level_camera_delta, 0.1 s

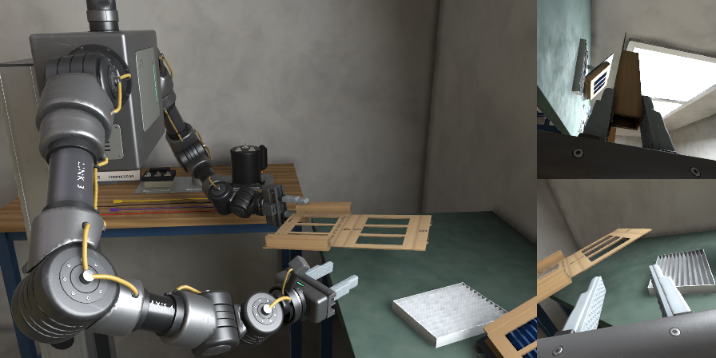R 126 460 796, 75 0 66, 66 7 -75, 52. L 88 483 1199, 82 -12 -56, -12 -99 5, 29. Base. Camera 602, -1 31 95, 100 2 0

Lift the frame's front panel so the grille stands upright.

R529483479536490536504 L492490491498517496471 B500500500
